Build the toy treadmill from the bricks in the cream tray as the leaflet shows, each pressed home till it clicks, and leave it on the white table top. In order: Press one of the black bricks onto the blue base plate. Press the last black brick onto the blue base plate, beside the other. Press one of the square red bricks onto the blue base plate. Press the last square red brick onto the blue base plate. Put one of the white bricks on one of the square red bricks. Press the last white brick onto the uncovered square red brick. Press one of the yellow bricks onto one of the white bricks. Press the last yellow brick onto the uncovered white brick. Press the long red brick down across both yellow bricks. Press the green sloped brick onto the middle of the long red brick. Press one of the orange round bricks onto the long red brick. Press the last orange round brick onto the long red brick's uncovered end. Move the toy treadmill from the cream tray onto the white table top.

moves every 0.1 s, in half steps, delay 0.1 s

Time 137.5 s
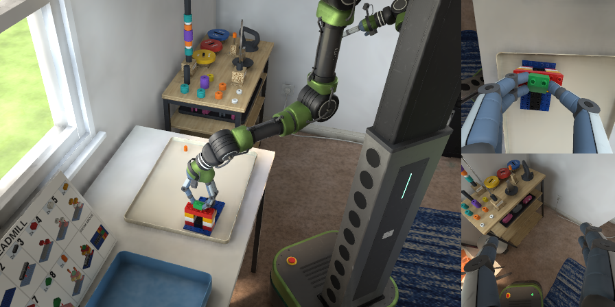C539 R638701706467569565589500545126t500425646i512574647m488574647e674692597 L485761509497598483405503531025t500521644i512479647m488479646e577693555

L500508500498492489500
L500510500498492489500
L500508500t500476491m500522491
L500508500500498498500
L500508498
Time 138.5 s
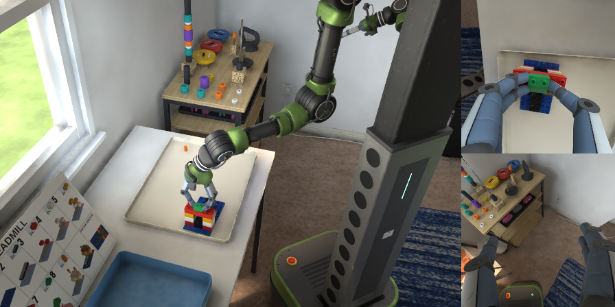C539 R639701706467569565589500545126t500425646i512574647m488574647e674692597 L484764509503598482404508526025t500521645i512480647m488479646e574693554

hold
L502512499
L502508499
hold
hold
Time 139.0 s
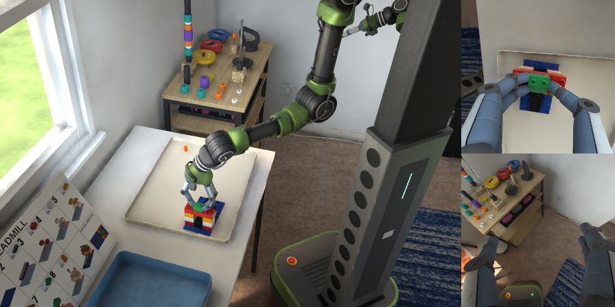C539 R639701706467569565589500545126t500425646i512574647m488574647e674692597 L484764509503598482404507526025t500521645i512480647m488479646e575693554

hold
Lt500482494i500518494m500516494
Lt500494498i500506498m500506498
Lt500501500i500499500m500499500
Lt500502500i500498500m500498500
Lt500503500i500497500m500497500
Lt500505501i500497500m500497500
Lt500505501i500497500m500497500
Lt500506501
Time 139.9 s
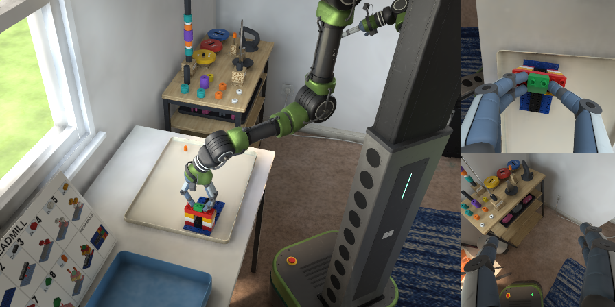C539 R639701706467569565589500545126t500425646i512574647m488574647e674692597 L484764509503598482404507526031t500523644i512475647m488474646e575693554

Lt500507501m500499500
hold
L502502500t500507502m500501500
L502482499
L505460497504500499500t500506502
L517450488514500501500t500500501i500498500m500499500
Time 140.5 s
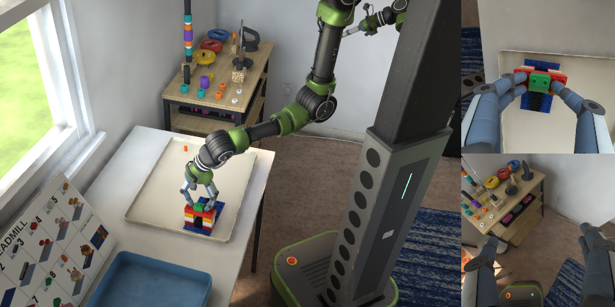C539 R638701706467569565589500545126t500425646i512574647m488574647e674692597 L485762509503598483404508527040t500531645i512474647m488474646e575693554

L533456481526500504500t500498500
L538482478528500505500
L531506481524500504500
L517526488
L508532494
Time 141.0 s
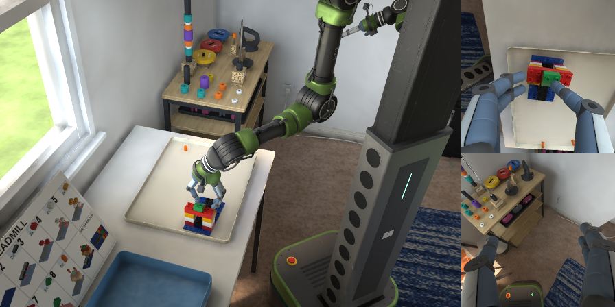C539 R639701706467569565589500545126t500425646i512574647m488574647e674692597 L491759506500600499404500527039t500529646i512472647m488473646e575693554

L502532499
L502528500
L504526501t500503501
L504520501
L504510501t500505502
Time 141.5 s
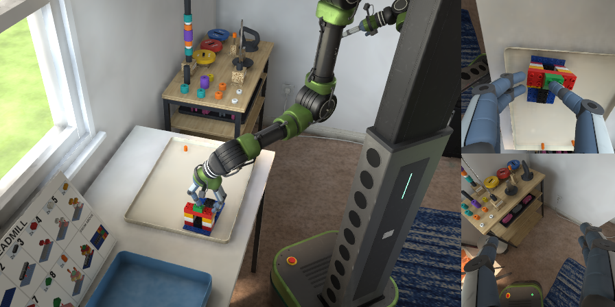C539 R639701706467569565589500545126t500425646i512574647m488574647e674692597 L491761506498600500404498527037t500526644i512472647m488473646e574693554

L504498501
L502486500t500505503
L500476500t500505502
L500478500
Lt500501500
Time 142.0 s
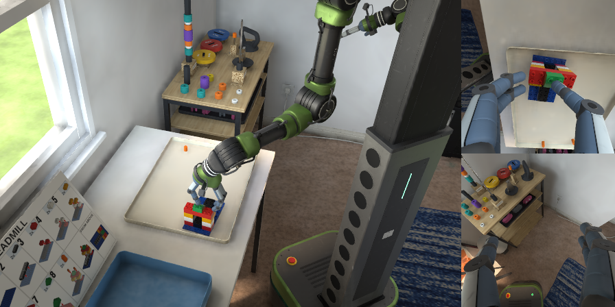C539 R638701705467569565589500545126t500425646i512574647m488574647e674692597 L491758506500600500404500527042t500532646i512472647m488473646e575693554

Lt500498499
L502496499t500497499
hold
L500498500t500495500i500505500m500503501
L496500516500502500500t500495500i500506500m500504501
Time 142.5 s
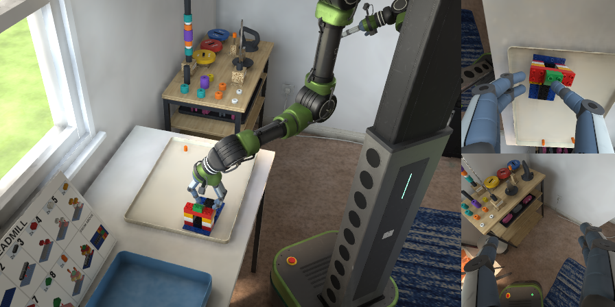C539 R638701706467569565589500545126t500425646i512574647m488574647e674692597 L491757506501600500404501527039t500529646i512473647m488473646e575693554

L492502535500504500500t500495500
L487502563500510500500t500497499i500503499m500502499
L481502586500514500500t500491498i500507498m500506498
L475502605500520500500t500497499i500503499m500503499
L472502617500524500500t500494498i500505499m500505499
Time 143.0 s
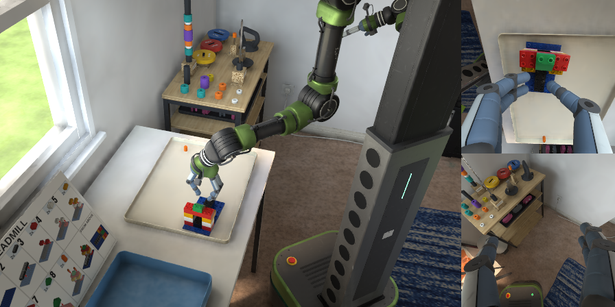C539 R638701706467569565589500545126t500425646i512574647m488574647e674692597 L487758520501600499406501535022t500520644i512481646m488479646e578693556

L470502622500528500500t500503501i500498501m500499501
L470504622502530500500
L470504622502532500500i500497501
L470504622502532500500
L470502622500534500500
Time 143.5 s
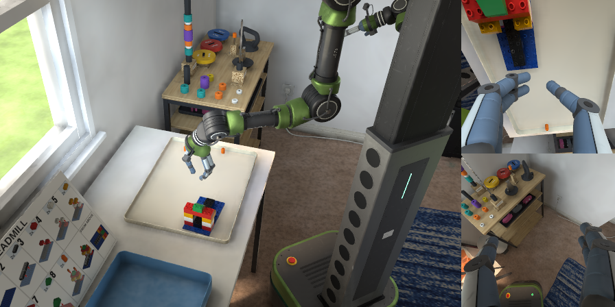C539 R638701706467569565589500545126t500425646i512574647m488574647e674692597 L481759547501600498416502555026t500522645i512479647m488479646e579693555

L470502622502534500500
L470502624502536500500
L470502624502536500500
L470502622500536500500
L470502622500536500500
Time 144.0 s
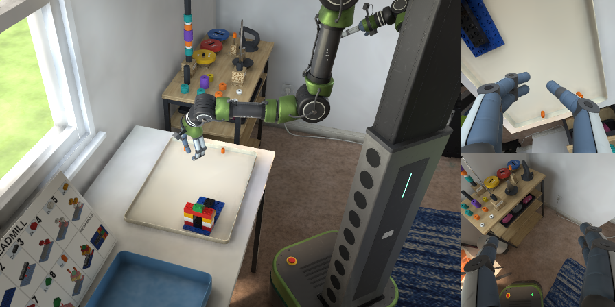C539 R638701706467569565589500545126t500425646i512574647m488574647e674692597 L474760575501600497434503575026t500522645i512479647m488479647e570692555

L470502622502534499500
L470502622502532499500
L471512621502530499500
L472526615502528500500
L477552593502524500500
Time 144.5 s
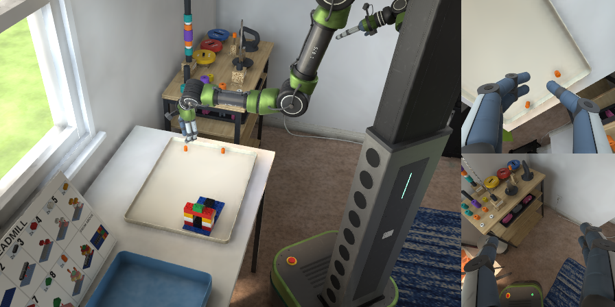C539 R638701706467569565589500545126t500425646i512574647m488574647e674692597 L467762602501600497454503589026t500522645i512479647m488479647e555690561

L485572569500522500500
L493576537500516500500
L498564516500512500500
L501538502
L502516499502502500500
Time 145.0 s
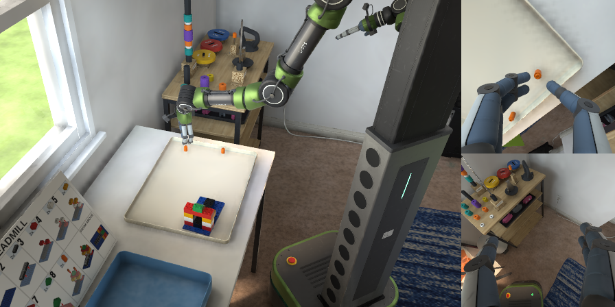C539 R638701706467569565589500545126t500425646i512574647m488574647e674692596 L465776611501600497465504594026t500522645i512479647m488479647e544687567

hold
hold
hold
L502512500
L501524502
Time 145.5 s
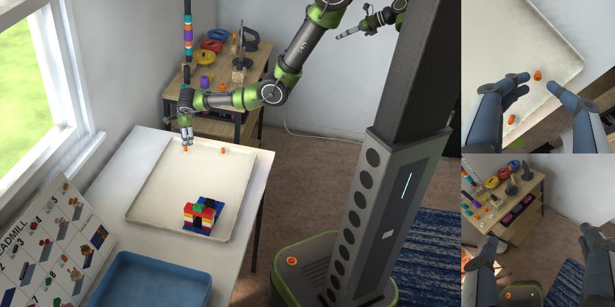C539 R638701706467569565589500545126t500425646i512574647m488574647e674692597 L465778611501600497465503594026t500522645i512479647m488479647e544686567

L501532502
L502530500
L502524499
L502518499
hold
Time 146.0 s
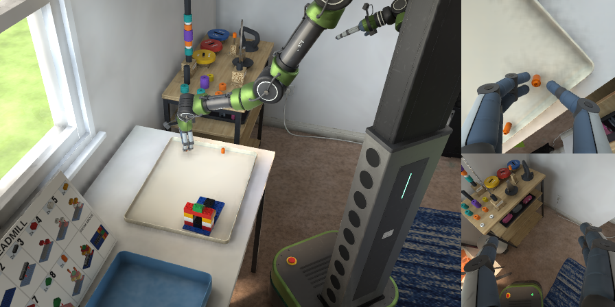C539 R638701706467569565589500545126t500425646i512574647m488574647e674692597 L465784611501600497465503594026t500522645i512479647m488479647e540685568

hold
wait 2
Lt500496500i500505500m500505500
L502500499
Lt500496500i500505500m500505500
Lt500496500i500505500m500505500
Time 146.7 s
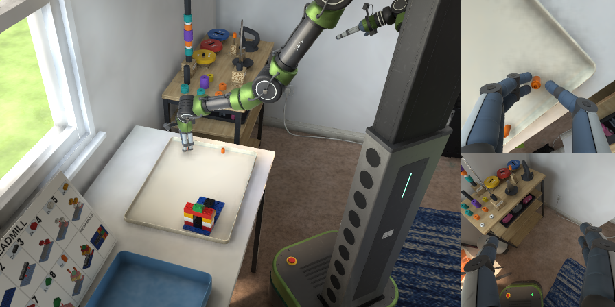C539 R638701706467569565589500545126t500425646i512574647m488574647e674692597 L465785611501600497465503594019t500519645i512483647m488483647e540685568

Lt500496500i500505500m500505500
Lt500496500i500505500m500505500
Lt500496500i500505500m500505500
Lt500496500i500505500m500505500
Lt500501500i500505500m500505500
Lt500498499i500502499m500502499
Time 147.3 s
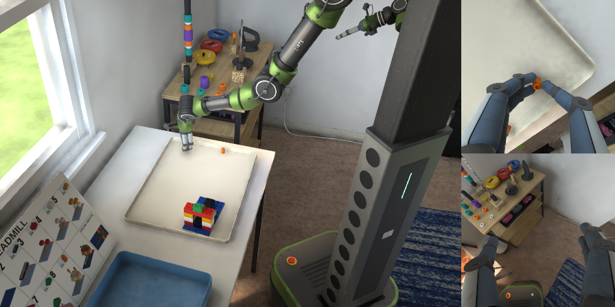C539 R638701706467569565589500545126t500425646i512574647m488574647e674692597 L465785611501600497465503594007t500514646i512490647m488490647e540685568

Lt500494498i500503498m500503498
Lt500490496i500504497m500504497
Li500505497m500505497
Li500506498m500506498
Lm500507498
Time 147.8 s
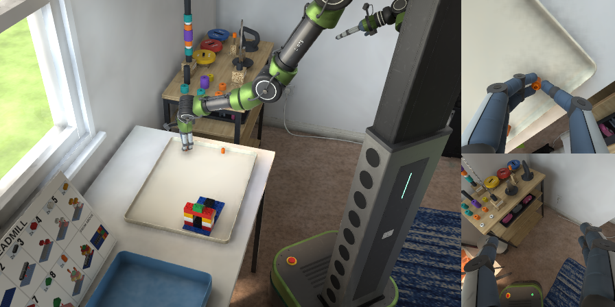C539 R638701706467569565589500545126t500425646i512574647m488574647e674692597 L465785611501600497465503594005t500512644i512490646m488490646e540685568

hold
hold
hold
L502488500
L502472500
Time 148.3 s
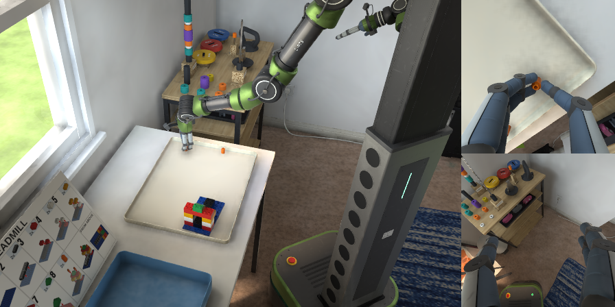C539 R638701706467569565589500545126t500425646i512574647m488574647e674692597 L465784611501600497465503594004t500512644i512491646m488490647e540685568

L502446500
L502418499
L503394495500502500500
L505380489500504500500
L510386467500504500500t500494498i500507497
